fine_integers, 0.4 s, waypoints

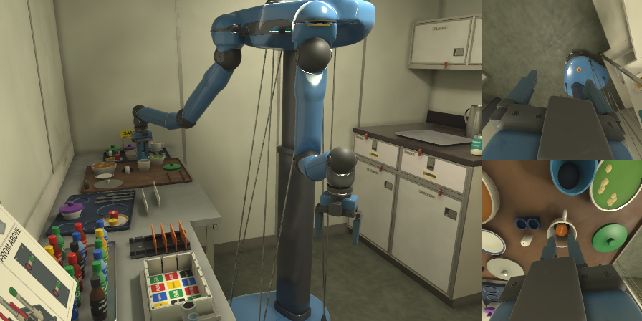R 216 -761 969, 0 0 -100, -100 5 0, 26. L 246 453 960, 0 0 -100, 34 -94 0, 94. Base. Camera 1083 988 1445, -64 -72 -26, -75 67 -1
21646,-76128,96879,21625,-22750,20,2568,24629,45308,96013,30926,5462,-18,9400,0,0,0

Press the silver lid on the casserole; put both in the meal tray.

21656,-76136,97149,21625,-22747,35,2568,24631,45284,96026,30924,5462,-16,9400,6,-18,-3
